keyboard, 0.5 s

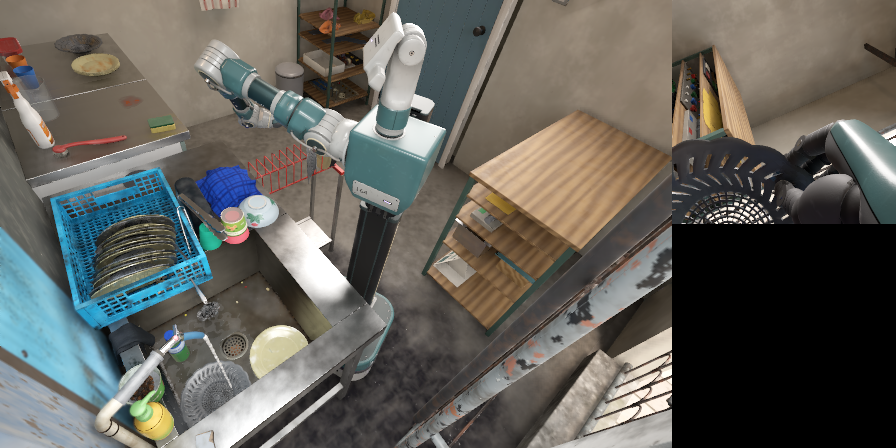R -39 794 1129, 70 67 -26, 70 -57 44, 0, tips 17 59 119, 21 70 125, 4 68 125, -13 66 122, -28 68 109. Base. Camera 1251, 7 75 66, 100 -9 0

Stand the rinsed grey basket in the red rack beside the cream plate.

> a9 f2 w145 i1 q23 j1
